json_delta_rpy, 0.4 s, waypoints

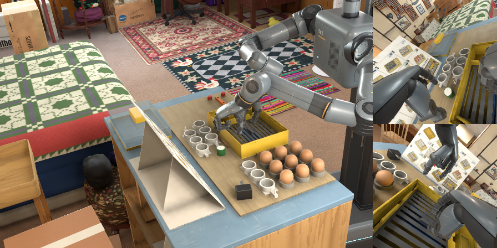R 501 116 859, 1 1 -100, 98 18 1, 18, tips 17 28 124, 25 63 125, 6 62 125, -13 42 61. L 612 214 902, -1 0 -100, -91 42 1, 40, tips 16 -8 124, 27 -85 125, 6 -43 74, -13 -40 66. Base. Camera 950 1445 1704, -13 -85 -51, -98 20 -9

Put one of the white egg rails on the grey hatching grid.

{"right": {"position": {"x": 11.4, "y": -99.3, "z": 45.6}, "rotation": {"roll": -0.3, "pitch": 0.7, "yaw": -23.8}, "grip": 0.15, "thumb": {"thumb_x": 0.0, "thumb_y": 3.0, "thumb_z": 0.0}, "index": {"index_x": -0.4, "index_y": -0.6, "index_z": -0.2}, "middle": {"middle_x": 0.0, "middle_y": 0.3, "middle_z": 0.0}, "ring": {"ring_x": 0.0, "ring_y": -1.0, "ring_z": 5.0}}, "left": {"position": {"x": 88.9, "y": -100.3, "z": -41.5}, "rotation": {"roll": -0.3, "pitch": -0.7, "yaw": -6.6}, "thumb": {"thumb_x": 0.1, "thumb_y": -0.2, "thumb_z": 0.0}, "index": {"index_x": -0.4, "index_y": -0.6, "index_z": 0.0}, "middle": {"middle_x": 0.0, "middle_y": 0.0, "middle_z": 0.1}, "ring": {"ring_x": -0.2, "ring_y": -0.1, "ring_z": -0.7}}}
